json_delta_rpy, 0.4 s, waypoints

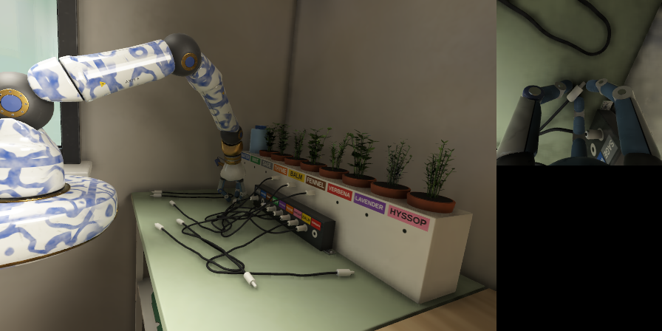R 630 253 21, 21 22 -95, 96 -23 16, 26, tips 0 -21 147, 18 11 147, -18 10 147. Base. Camera 214 -676 321, 44 88 -17, 90 -43 8

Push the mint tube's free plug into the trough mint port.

{"arm": {"position": {"x": 0.4, "y": -0.1, "z": -3.1}, "rotation": {"roll": -0.2, "pitch": -0.1, "yaw": -0.1}, "thumb": {"thumb_x": 0.0, "thumb_y": 0.3, "thumb_z": 0.2}, "index": {"index_x": -0.1, "index_y": 0.0, "index_z": 0.0}, "middle": {"middle_x": -0.1, "middle_y": 0.0, "middle_z": 0.0}}, "base": {"forward": -0.1, "left": 0.0, "turn_left": 0.0}}
